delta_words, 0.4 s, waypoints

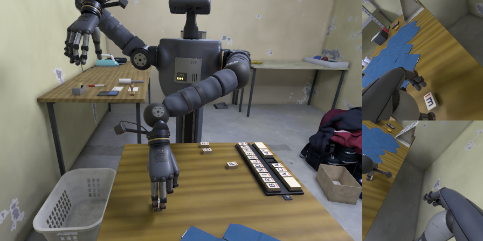R -285 98 749, 0 100 0, -14 0 -99, 96, tips 15 -12 123, 21 106 124, 4 106 125, -13 107 122, -28 104 102. L -52 425 496, 0 100 0, -23 0 97, 54, tips 15 -12 125, 24 -81 126, 7 -81 126, -10 -40 66, -21 -39 59. Base. Camera 465, 1 38 93, 100 -3 0

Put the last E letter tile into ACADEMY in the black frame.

R right 0 L right 1 down 12 near 1 tipaway 0 close 10t500495500i500505500m500507500r500500499l500500500 B500500500
